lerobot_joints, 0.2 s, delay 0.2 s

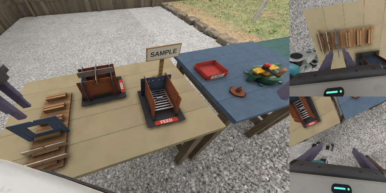R joints -22 134 41 103 -48 90 -142, 393 -286 1170, 0 0 -100, 0 -100 0, 128. L joints 107 106 -93 119 -87 104 -43, 278 490 1007, 1 -1 -100, 84 54 0, 40. Torso joints 385. Head 15 48. Camera 146 20 1353, 65 17 -74, 26 -97 0
{"right_j1.pos": -21.6, "right_j2.pos": 133.7, "right_j3.pos": 40.9, "right_j4.pos": 103.4, "right_j5.pos": -48.5, "right_j6.pos": 90.5, "right_j7.pos": -142.5, "right_grip.pos": 100, "left_j1.pos": 107.5, "left_j2.pos": 105.7, "left_j3.pos": -92.8, "left_j4.pos": 119.4, "left_j5.pos": -86.5, "left_j6.pos": 103.7, "left_j7.pos": -43.1, "left_grip.pos": 31, "t1.pos": 385.5, "pan.pos": 15.0, "tilt.pos": 47.9}

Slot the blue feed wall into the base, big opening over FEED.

{"right_j1.pos": -21.5, "right_j2.pos": 133.7, "right_j3.pos": 40.9, "right_j4.pos": 103.5, "right_j5.pos": -48.5, "right_j6.pos": 90.5, "right_j7.pos": -142.4, "right_grip.pos": 100, "left_j1.pos": 103.8, "left_j2.pos": 108.5, "left_j3.pos": -96.3, "left_j4.pos": 120.6, "left_j5.pos": -90.6, "left_j6.pos": 98.2, "left_j7.pos": -45.3, "left_grip.pos": 31, "t1.pos": 385.6, "pan.pos": 15.0, "tilt.pos": 47.9}
